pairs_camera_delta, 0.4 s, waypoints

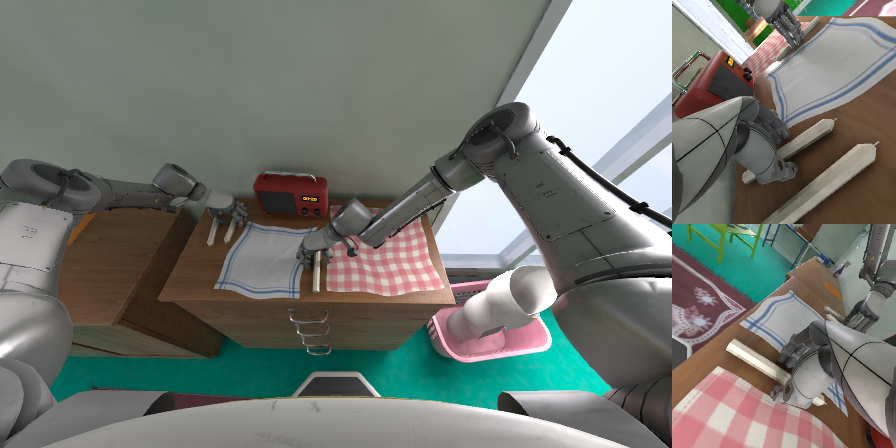R -62 129 731, 0 66 75, -100 2 -2, 40, tips 14 23 134, 25 79 135, 6 79 135, -11 80 131. L -389 -7 841, 0 57 82, -100 -1 1, 40, tips 14 -22 134, 25 -79 135, 6 -79 135, -11 -80 131. Base. Head 0 50. Camera 1528, 0 -63 -78

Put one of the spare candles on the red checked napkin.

R: position x=+0 y=+4 z=+4 rotation rx=+0.2 ry=-0.4 rz=-0.2 grip=+1 thumb thumb_x=+0 thumb_y=-1 thumb_z=+0 index index_x=+0 index_y=+0 index_z=+0 middle middle_x=+0 middle_y=+0 middle_z=+0 ring ring_x=+0 ring_y=+0 ring_z=+0 | L: position x=+0 y=+4 z=+4 rotation rx=-0.4 ry=-0.6 rz=-0.3 grip=+1 thumb thumb_x=+0 thumb_y=+0 thumb_z=+0 index index_x=+0 index_y=+0 index_z=+0 middle middle_x=+0 middle_y=+0 middle_z=+0 ring ring_x=+0 ring_y=+0 ring_z=+0 | base forward=+0 left=+0 turn_left=+0.0 | head pan=+0.3 tilt=-0.4
